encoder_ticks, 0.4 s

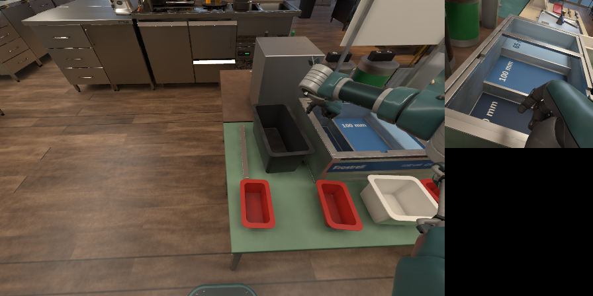R joints 99 48 -110 75 -125 83 -45, 681 -400 219, 40 -3 -92, -6 -100 1, 39, tips 15 10 124, 15 84 126, 6 43 74, -10 40 66, -22 39 60. Torso joints 704. Base. Head -2 49. Camera 132 -7 643, 66 -2 -75, -3 -100 0
3170,2590,798,2906,625,2989,1533,39,15,10,124,15,84,126,6,43,74,-10,40,66,-22,39,60,704,0,0,2048,2029,2602

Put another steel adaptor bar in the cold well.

3169,2591,798,2905,626,2988,1532,39,15,10,124,15,85,126,6,43,74,-10,40,66,-21,39,60,704,0,122,2048,2029,2602
